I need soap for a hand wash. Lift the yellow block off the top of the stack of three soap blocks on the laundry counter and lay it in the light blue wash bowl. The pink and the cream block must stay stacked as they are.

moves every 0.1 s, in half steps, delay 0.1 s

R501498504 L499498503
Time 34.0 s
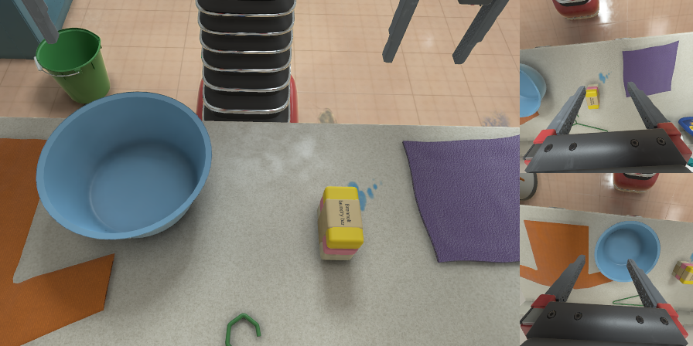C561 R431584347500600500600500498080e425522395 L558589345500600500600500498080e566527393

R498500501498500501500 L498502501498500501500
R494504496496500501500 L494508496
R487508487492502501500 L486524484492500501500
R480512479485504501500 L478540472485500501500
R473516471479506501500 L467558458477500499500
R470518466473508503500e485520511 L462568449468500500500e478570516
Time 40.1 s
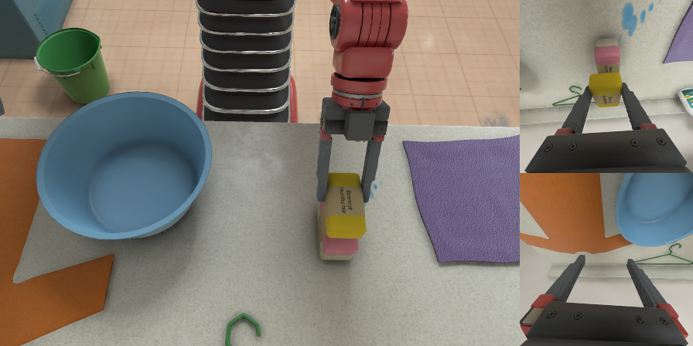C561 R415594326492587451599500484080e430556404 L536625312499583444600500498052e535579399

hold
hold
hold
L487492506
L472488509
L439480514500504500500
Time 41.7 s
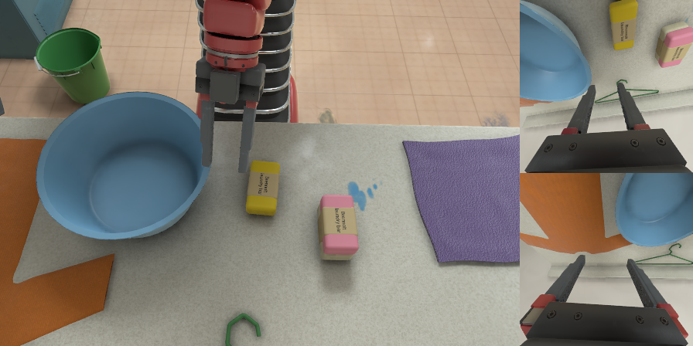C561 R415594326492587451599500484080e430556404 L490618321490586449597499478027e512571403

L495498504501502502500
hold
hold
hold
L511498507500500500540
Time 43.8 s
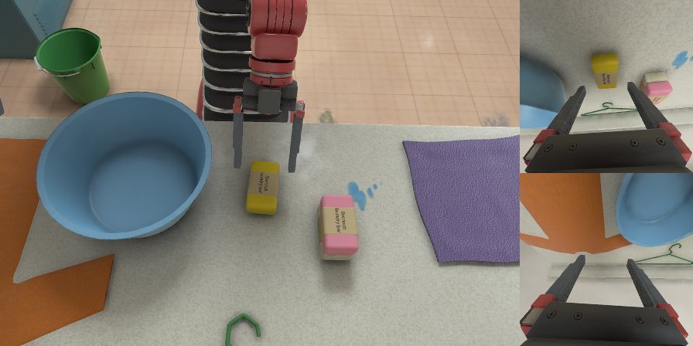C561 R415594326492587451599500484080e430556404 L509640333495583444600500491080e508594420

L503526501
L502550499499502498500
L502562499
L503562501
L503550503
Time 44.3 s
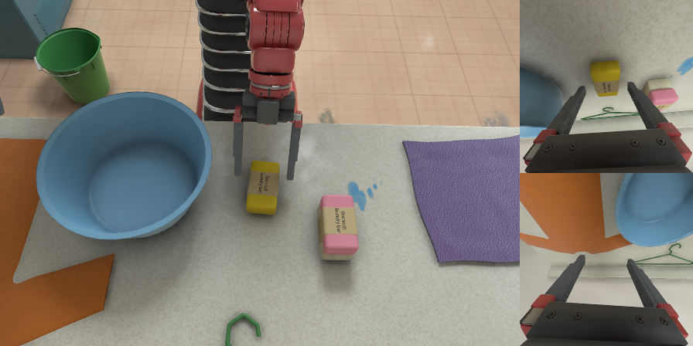C561 R415594326492587451599500484080e430556404 L509649332495583444600499491080e510599420

hold
L501512502
hold
L501500502500502500460
L501498502500502500460
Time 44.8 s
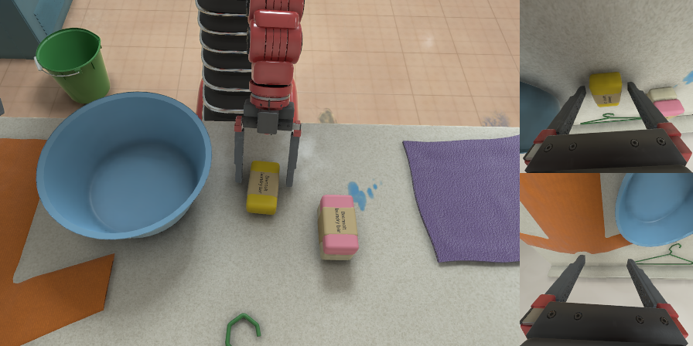C561 R415594326492587451599500484080e430556404 L509653332495583444600499491080e510601421

L501498502500500500460
L501498502500500500460
L501498502500500500460
L501498502500500500490
L501496502500500500490
L501484502500500500490
L501464502
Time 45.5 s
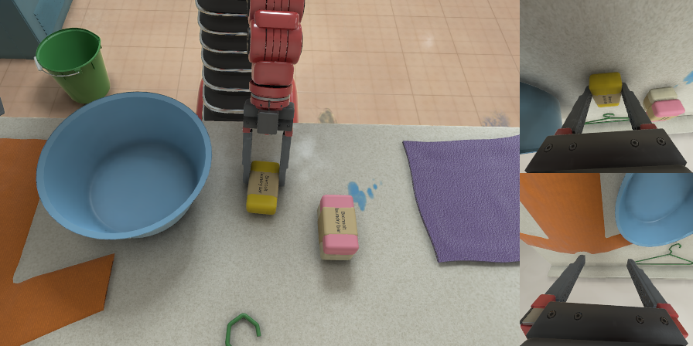C561 R415594326492587451599500484080e430556404 L509653332495583444600499490052e510601421

L503428501
L503396501
L503370501
L501362502
L501380502
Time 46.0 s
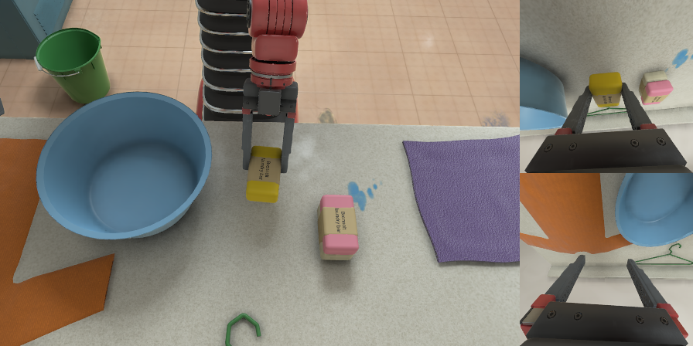C561 R415594326492587451599500484080e430556404 L509636333495583444599500490052e507592419

L502406499
L501444502
hold
hold
L503492503
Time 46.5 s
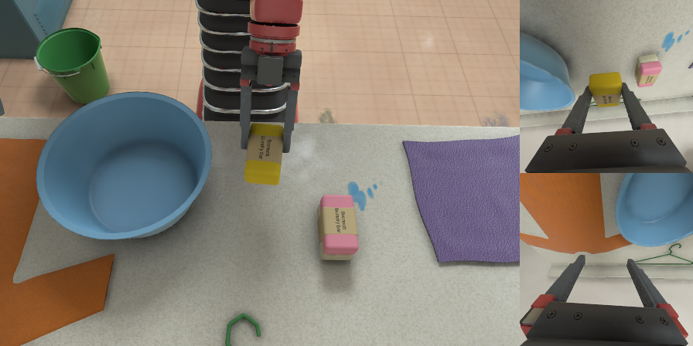C561 R415594326492587451599500484080e430556404 L508624332495583444599499490052e506586416

hold
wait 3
L490492501
L475486500
L442476498500504500500
L415468497502508499500
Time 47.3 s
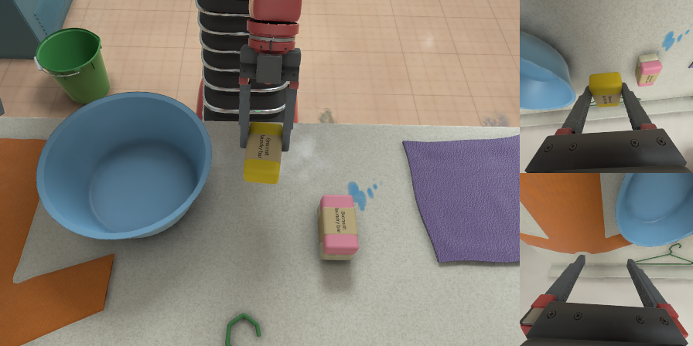C561 R415594326492587451599500484080e430556404 L507623332495583444600499490052e504585416

L387468495504514501500
L370472495506520500500
L361480494506524500500
L355486495506528500500
L354496498506530500500
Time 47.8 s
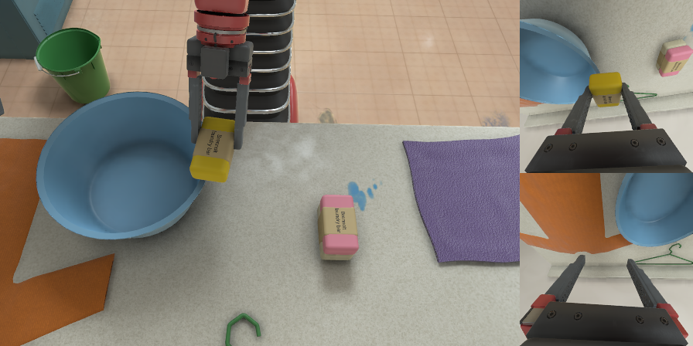C561 R415594326492587451599500484080e430556404 L485618330491585448598499480052e499577411

L356502497508530499500
L365526501508530499500
L382550499508530499500
L413584504509528501500
L439606501507524502500
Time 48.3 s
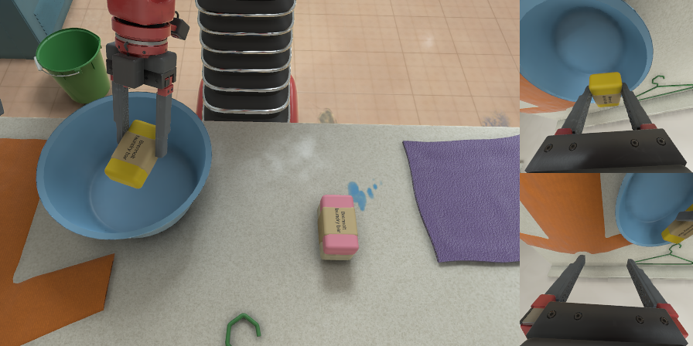C561 R414594326492587451599500484080e430556404 L458623329483588455592498461052e497568401

L466620505507520502500
L480620504505514503500
L493600504
L497574503501504502500
L501550504
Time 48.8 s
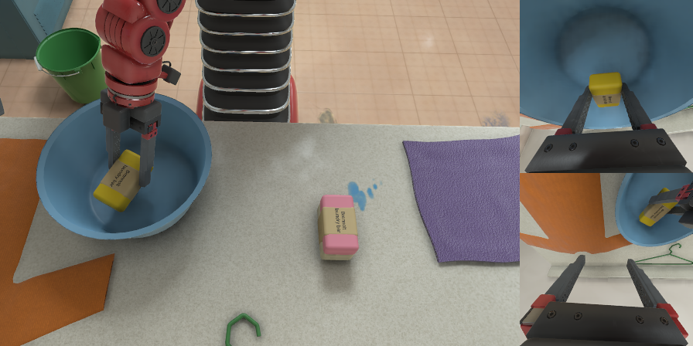C561 R415594326492587451599500484080e430556404 L452644329478590461587500451052e496570395

L504536505
L503518503
hold
L502502506
hold
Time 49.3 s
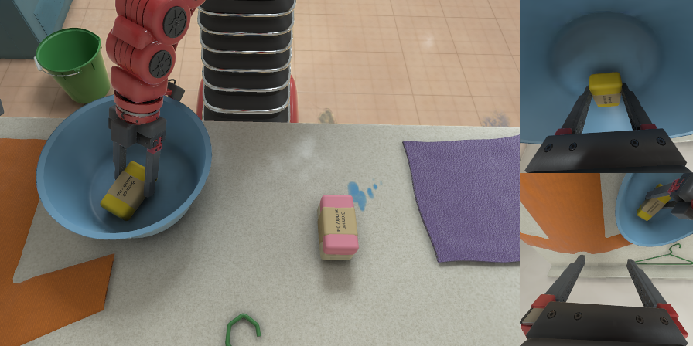C561 R415594326492587451599500484080e430556404 L451650329478589460587500451052e495572395

hold
hold
L503496503500500500500
hold
hold
hold
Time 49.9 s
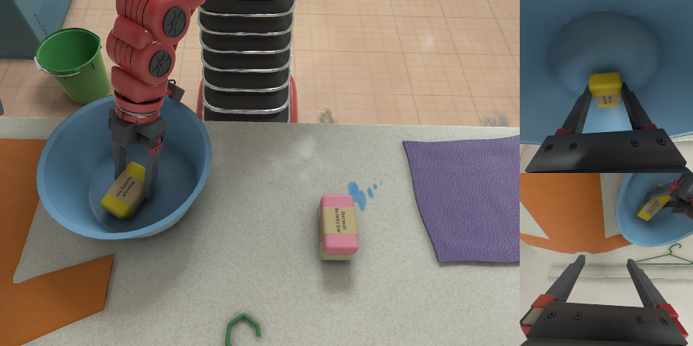C561 R414594326492587451599500484080e430556404 L451650329478589460587500451052e495573395

L503496503500500500512
hold
hold
hold
L504494505500500500516
L503488508
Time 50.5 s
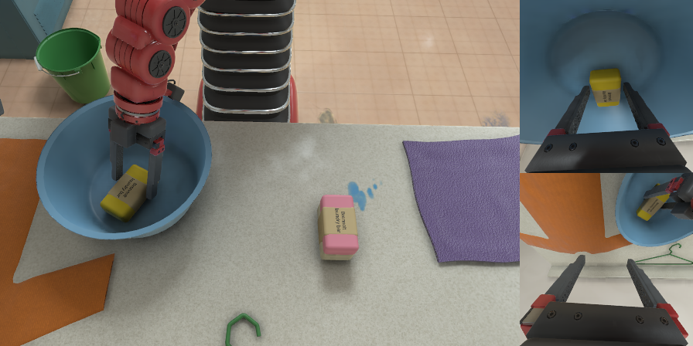C561 R415594326492587451599500484080e430556404 L451650329478589460587500451071e495572395

L505472509502500499500
L503444509
L508414510
L509388516
L516376522e529446511
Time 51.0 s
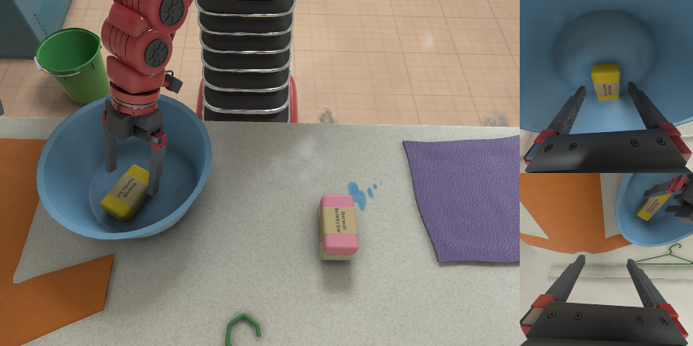C561 R415594326492587451599500484080e430556404 L451642330478589461587500451080e498568396

L518374528e528446516
L518384528e523448513
L515410527
L511436522
hold
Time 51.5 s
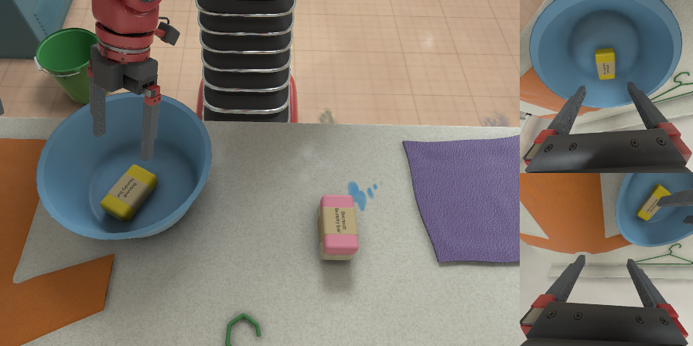C561 R415594326492587451599500484080e430556404 L454621334478589460587500451080e502560400

hold
hold
L503496503
hold
hold
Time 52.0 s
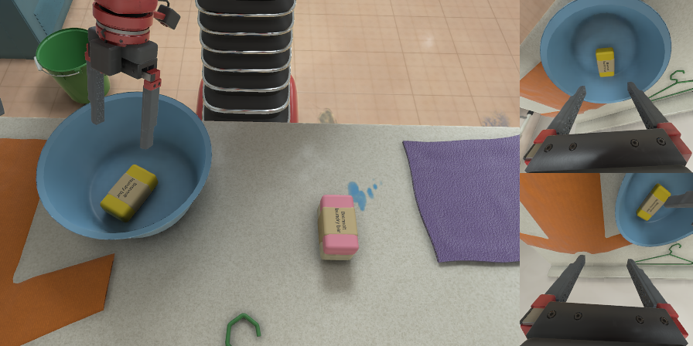C561 R415594326492587451599500484080e430556404 L455618335478589461587500451080e502559400

hold
hold
hold
hold
hold
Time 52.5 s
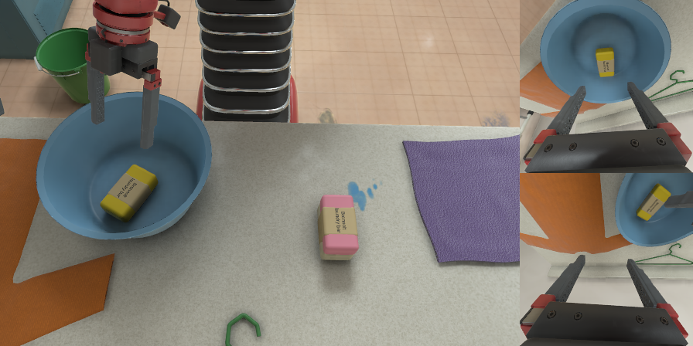C561 R415594326492587451599500484080e430556404 L455618335478589461587500451080e502559400

done
